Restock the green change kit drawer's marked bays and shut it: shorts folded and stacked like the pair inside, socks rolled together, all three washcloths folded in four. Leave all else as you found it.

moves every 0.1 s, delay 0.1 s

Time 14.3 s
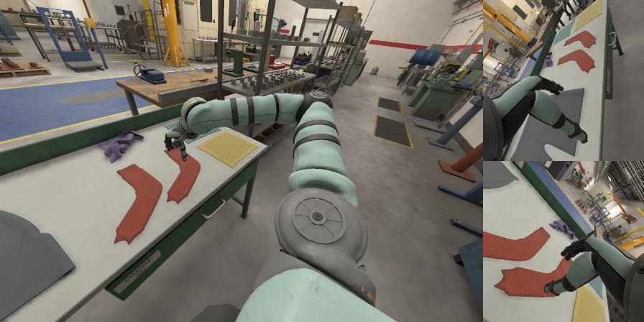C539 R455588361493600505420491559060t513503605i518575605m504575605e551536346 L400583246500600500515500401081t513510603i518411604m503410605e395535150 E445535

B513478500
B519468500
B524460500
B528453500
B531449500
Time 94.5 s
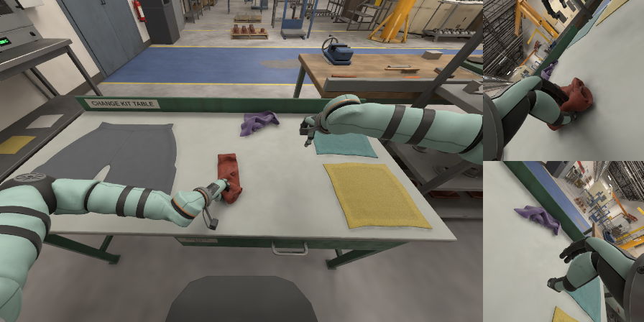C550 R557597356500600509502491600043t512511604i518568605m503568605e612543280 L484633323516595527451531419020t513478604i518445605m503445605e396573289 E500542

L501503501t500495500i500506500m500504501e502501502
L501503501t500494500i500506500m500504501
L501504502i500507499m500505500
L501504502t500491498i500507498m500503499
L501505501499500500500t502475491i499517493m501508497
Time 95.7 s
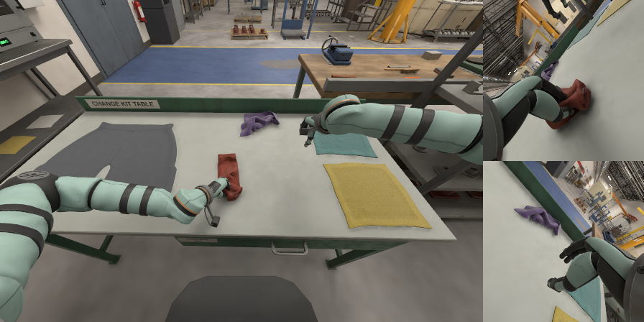C549 R557597357500600509502491600043t512511604i518568605m503568605e612543281 L485633325516595527451532419004t514469604i518454605m505453604e397573290 E500542

hold
Lt504464479
Lm498512495
hold
L499505498
L499505496i497527484m501512494
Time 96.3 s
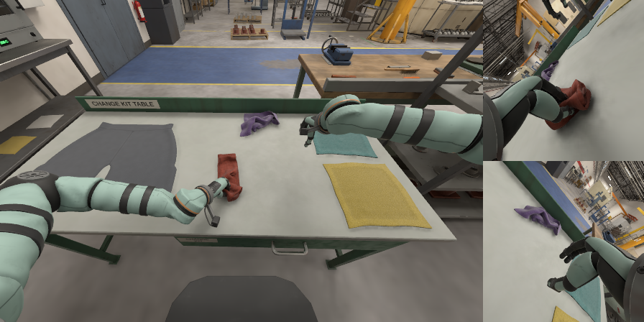C549 R557597357500600509502491600043t512511604i518568605m503568605e612543281 L486633325517595527451532419003t514469604i518454606m503454604e397573290 E500542

L498505493498500501500t505464478
L498504487497499502500
L498504482496499502500
L498503478495499502500
L497502477495499503500e500499500
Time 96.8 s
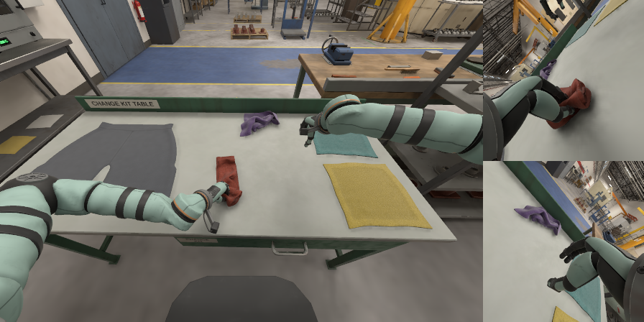C550 R557597356500600509502491600043t512511604i518568605m503568605e612543280 L485633319514596524451528418003t515469604i518454606m507454604e396573289 E500542

L497502479495499503500
L497501482494499503500
L498499483494500503500
L498498486495500503500
L499497490495499503500i497527485
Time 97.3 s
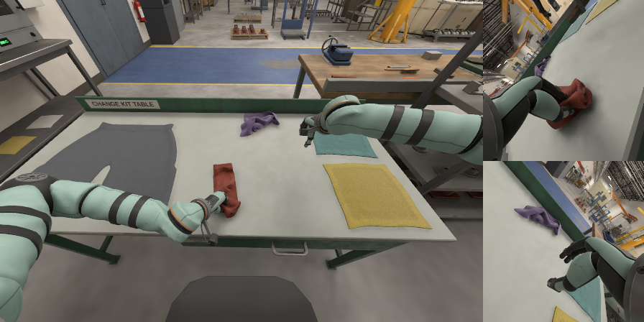C549 R557597357500600509502491600043t512511604i518568605m503568605e612543280 L483632309509598516451518415003t515469604i518454606m507454604e396573289 E500542

L500496494493499503500
L500494498491499504500
L500492500489498506500t504463478
L501491502488498507500
L501489503487499507500
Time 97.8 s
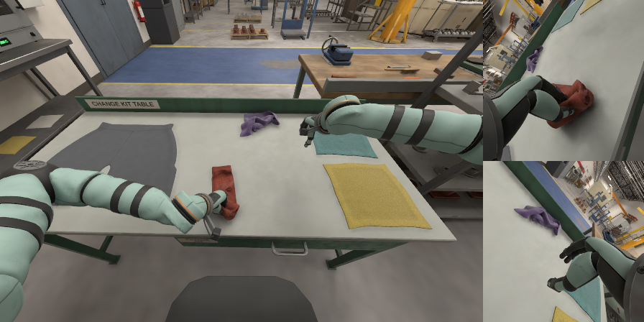C549 R557597356500600509502491600043t512511604i518568605m503568605e612543280 L483630307501600501452501412002t514470604i518455606m507455604e399568292 E500542

L501488504486499507500i497527485e513473514
L501489504486498507500m497511495e514474513
L501491504486498507500
L501491505486497506500i497527484m499512494
L500492506486497506500t505461477
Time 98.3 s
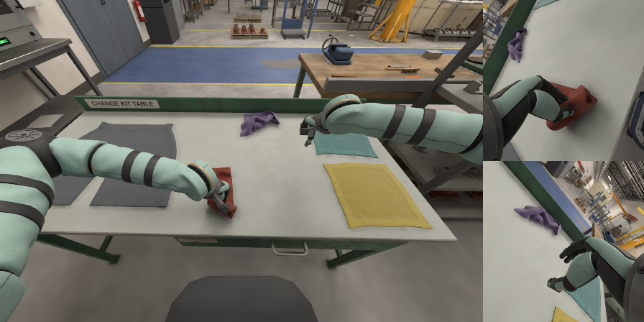C550 R557597356500600509502491600043t512511604i518568605m503568605e612543280 L483624309488596475457472414002t514470604i518456606m501456604e406555299 E500542

L500493506486497506500i497528484
L500493507486497506500
L500494508486497506500
L500495508486497505500t505460476m503511494
L500496509487496505500
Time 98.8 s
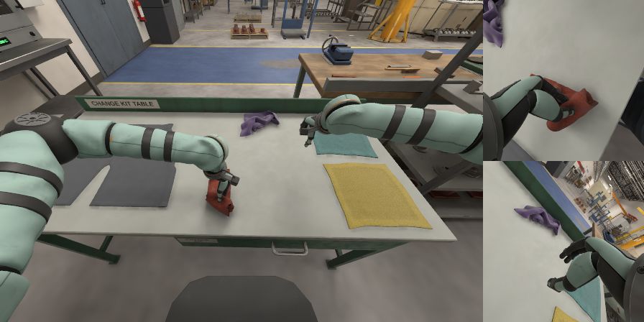C550 R557597356500600509502491600043t512511604i518568605m503568605e612543280 L483621313479583449467445423002t513470605i518456606m501456604e414549302 E500542

L500497510487496506500
L501498510488496505500m501513493
L500500510490496503500
L499503512492495502500
L499505514494494502500
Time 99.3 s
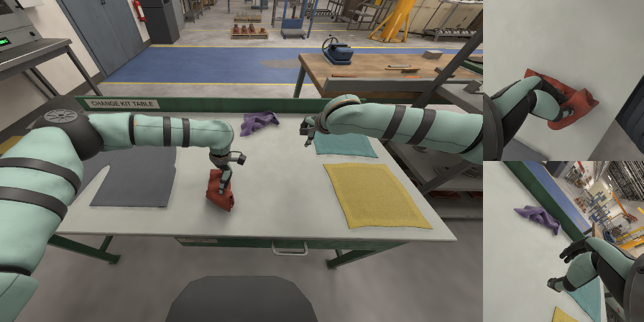C550 R557597356500600509502491600043t512511604i518568605m503568605e612543280 L484620318477568430478426436002t513470604i518456606m502456605e422549305 E500542

L499506515494494502500i497529483
L499507516494494502500
L500506515496494501500
L500505514498494501500
L499505514500495500500
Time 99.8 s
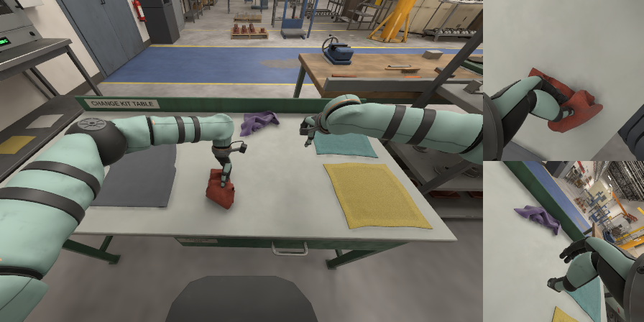C550 R557597356500600509502491600043t512511604i518568605m503568605e612543280 L484624327484559421488419442001t513470604i518456606m502456605e430554306 E500542

L499505513501496500500
L499504511500496500500
L499503509500496500500
L499502507501497500500
L499501504
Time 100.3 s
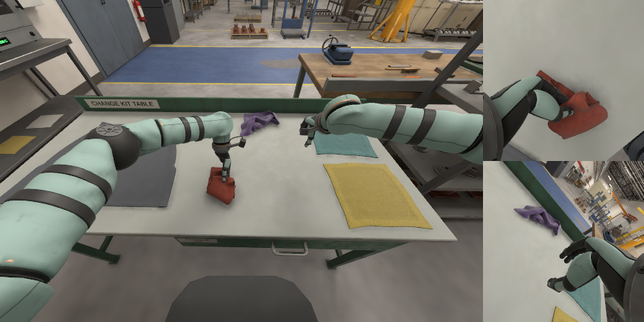C550 R557597356500600509502491600043t512511604i518568605m503568605e612543280 L485627334490558419493419442001t513470604i518456606m502456605e436558306 E500542

L499500501
hold
hold
L499498499
hold
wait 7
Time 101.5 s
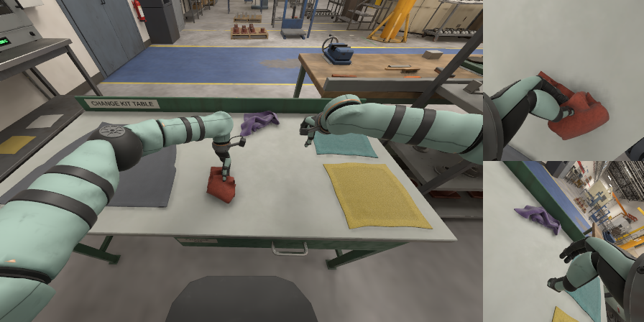C550 R557597356500600509502491600043t512511604i518568605m503568605e612543280 L485627335491559420493419441001t513470605i518456606m502456605e436558306 E500542

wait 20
L497499500
L494500502
L493500502
L494499501
L496499500
hold
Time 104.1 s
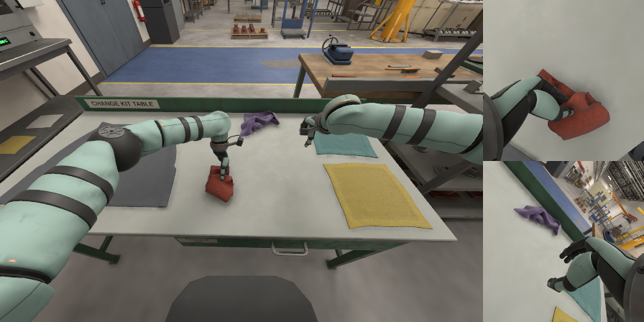C550 R557597356500600509502491600043t512511604i518568605m503568605e612543280 L482628336491559420493419441001t513470605i518456606m502456605e436559306 E500542

hold
hold
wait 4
L499498500506500499500t505462479i497527485m502511494
L499499500513500499500t502477490i499512494m502501498
L499499499515500499500t500501499i500491500m501488500
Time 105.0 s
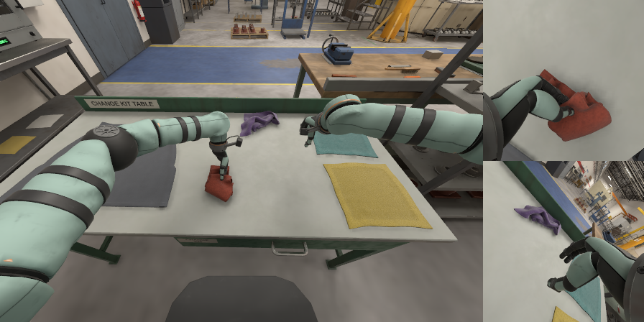C550 R557597356500600509502491600043t512511604i518568605m503568605e612543280 L482628337491564424493423436002t513470605i518456606m503456605e434558306 E500542

L499499499515499498500t500514500i500483500m500486500
L499498500515500498500t499517500i499480499m500484500
L499498501515500499500t499517500i499485498
L500499500514500499500t500507500i499495499m500495500
L500499500514500498500t500501500i500501500
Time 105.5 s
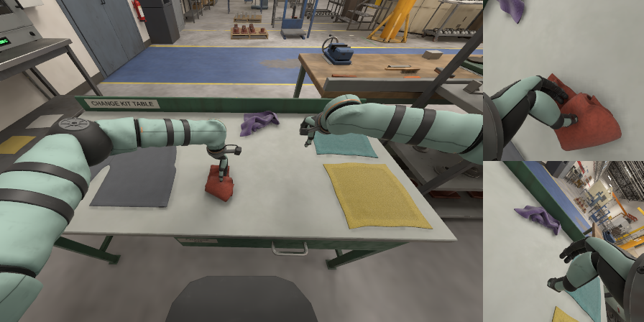C550 R557597356500600509502491600043t512511604i518568605m503568605e612543280 L482629338494583445491445417037t512485604i518435605m503437605e424553305 E500542

L499499500515500498500m500501500
L499499500515500499500
L500499500514500499500t500499500
L499499500514500499500
L499498500515500498500
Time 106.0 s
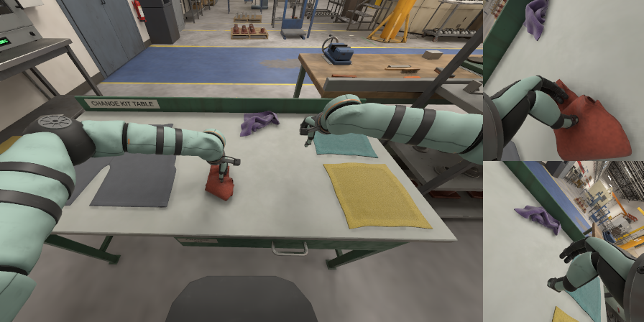C550 R557597356500600509502491600043t512511604i518568605m503568605e612543280 L483629340497595470490470405035t513485604i518437605m503437605e418551304 E500542

L500497499514500498500
L500494499510502499500
L499491499506504499500e495496498
L499486498507508499500e492493497
L499481497510511498500
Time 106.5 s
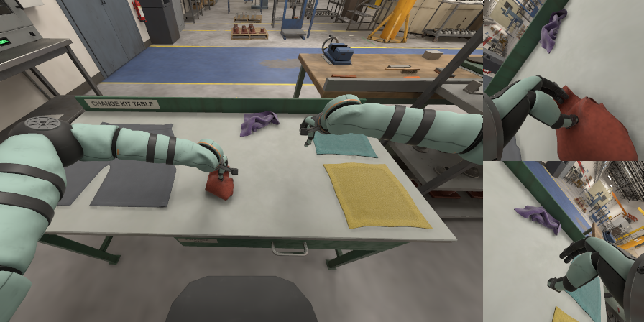C550 R557597356500600509502491600043t512511604i518568605m503568605e612543280 L483627341499600490484490402035t513484604i518437605m503437605e414551302 E500542

L499478497510512497500
L499478498510512497500
L499484498508509498500
L499490498505505499500
L500495499502503500500
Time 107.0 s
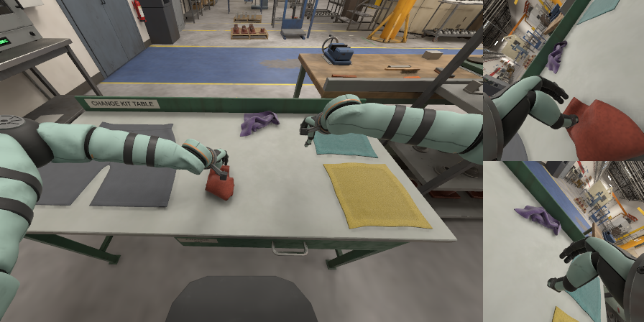C550 R557597356500600509502491600043t512511604i518568605m503568605e613543280 L483617340503600508465508407035t513484604i518437605m503437605e406547299 E500542

L500498499500501500500
hold
hold
hold
L499499497501500500500
L499499494502500499500t500502500i500498500m500498500
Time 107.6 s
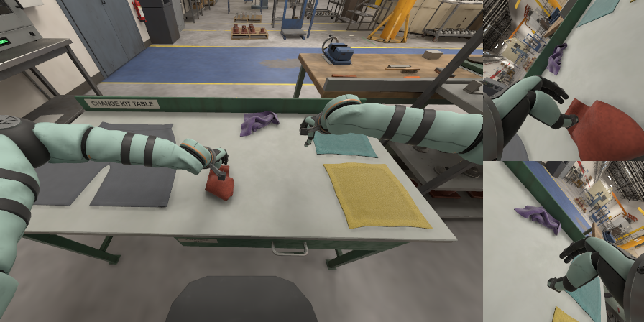C550 R557597356500600509502491600043t512511604i518568605m503568605e612543280 L482616340503600508464509407035t513484604i518437605m503437605e405547298 E500542

L498499489503500499500
L497499485505500498500t500503500i500497500m500497500
L496500483506500498500t500504500i500496500m500496500
L495501482506500498500t500503500i500498500m500498500
L496502483506500497500t500504500i500496500m500496500
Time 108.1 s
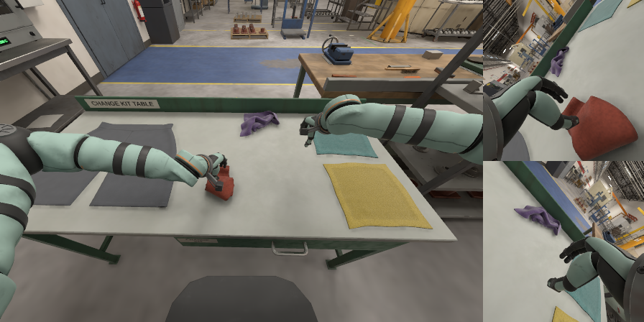C550 R557597356500600509502491600043t512511604i518568605m503568605e612543280 L481617335506599515464517408040t513487604i518434605m503434605e401551296 E500542

L497503484506500497500e494510495
L497507485505500498500e496511496
L497510486504500499500
L497514488503500499500
L497516490503500499500
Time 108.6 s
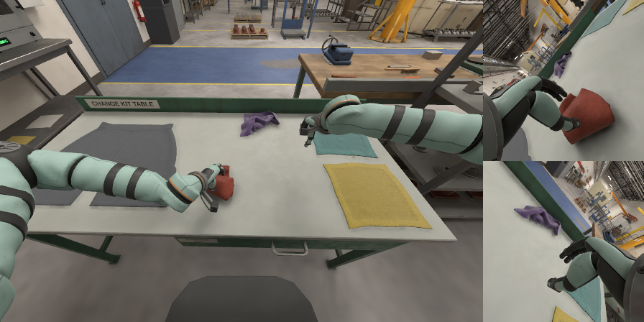C550 R557597356500600509502491600043t512511604i518568605m503568605e612543280 L480620327510596525465527410048t512491604i518430605m503430605e397558293 E500542

L499516494
L500515497502500500500
L499514498
L499512499
L500508499
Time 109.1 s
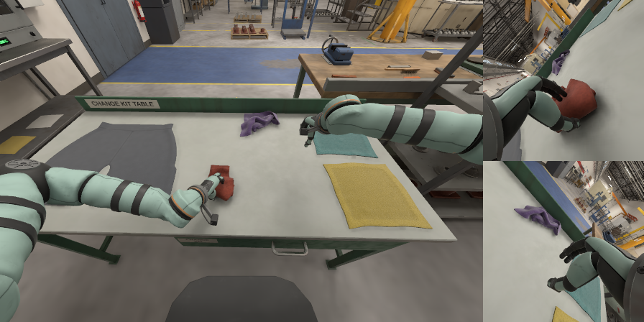C550 R557597356500600509502491600043t512511604i518568605m503568605e612543280 L479630324511595529465531411048t512491604i518430605m503430605e396567291 E500542

L500505499e503501502
hold
hold
Lt500501500
Lm501500500
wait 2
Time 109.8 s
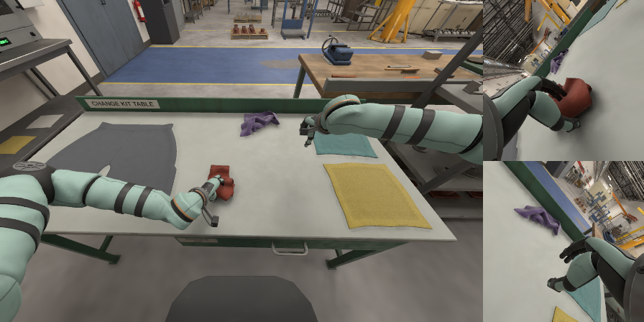C550 R557597356500600509502491600043t512511604i518568605m503568605e612543280 L479632325511595529465531412048t513491604i518430605m504430605e397568291 E500542

hold
Lm500501500
Lt500501501
Lt500498501i500502500m500502500
Lt500495500i500505500m500505500
L500501500t500496500
L500501501t500496500i500505500m500505500
L500501502t500496500i500505500m500505500
L501501502t500496500i500505500m500505500
L501501501t500496500i500505500m500505500
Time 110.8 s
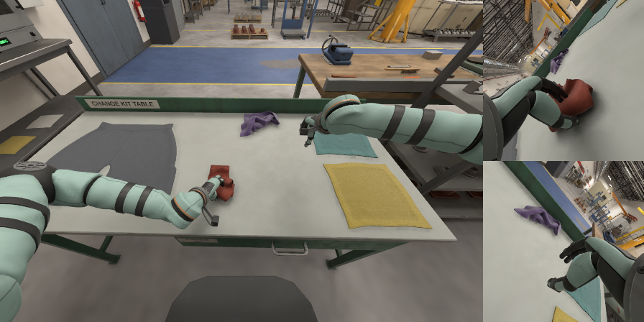C550 R557597356500600509502491600043t512511604i518568605m503568605e612543280 L479632325511595529465531412038t513486605i518435605m504435605e397568292 E500542

L500501501t500496500i500506500m500505500
L500502502t500495500i500506500m500505500
L501502502t500495500i500506500m500505500
L501502501t500495500i500506500m500505500
L500502501t500494499i500507499m500505500
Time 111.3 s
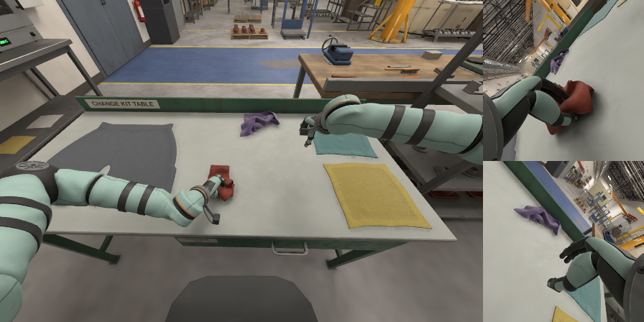C550 R557597356500600509502491600043t512511604i518568605m503568605e612543280 L480633327511595530465532412027t513481605i518441606m504440605e398568292 E500542

L500503502t500494499i500507499m500505500
Li500503499m500505500
L500504501t499495500m499500500
L501504502t500495499i499504499m500501500
L501504502t501480494i499514496m500506498
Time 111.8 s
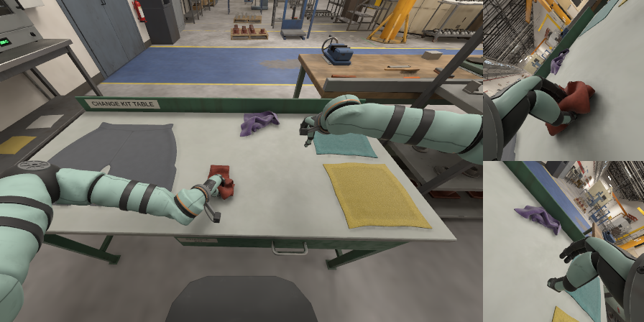C549 R557597357500600509502491600043t512511604i518568605m503568605e612543281 L480633328511595530465532412021t513478605i518445605m503444605e398568293 E500542

L500505502t503467485i499523491m501512496
L500505502t504464481i499526488m501513495
L500505501m500513495
hold
Li498526488
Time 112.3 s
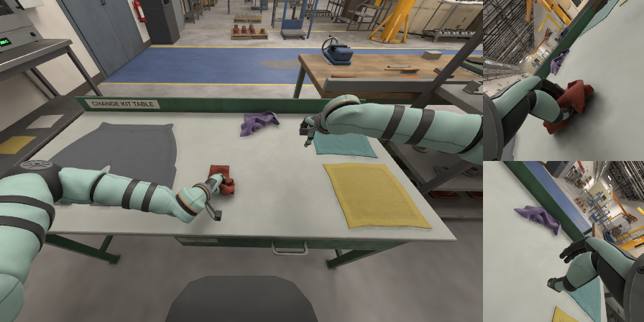C549 R557597357500600509502491600043t512511604i518568605m503568605e612543281 L481633329511595530465532412009t514468602i518447605m503446604e399568293 E500542

Lt504471483m501513496
Li499527487
Lt504470483
Li499528487
Lm501514494
hold
Lt504469482
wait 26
Li499528487
hold
hold
L498506497
L498506494498499500500i498528486
L498505490497499500500m502514494
